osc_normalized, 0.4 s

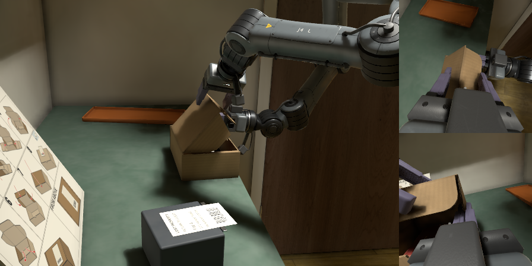R 465 -97 899, 99 -5 12, -4 -100 -5, 6. L 452 -26 965, 16 -65 -75, -98 -1 -19, 65. Base. Camera 692 1007 1242, -18 -93 -33, -98 19 2

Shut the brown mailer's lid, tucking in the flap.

[0.000, 0.000, 0.000, 0.000, 0.000, 0.000, 0.92, 0.016, 0.001, -0.030, 0.006, -0.191, 0.002, 0.10, 0.000, 0.000, 0.000]
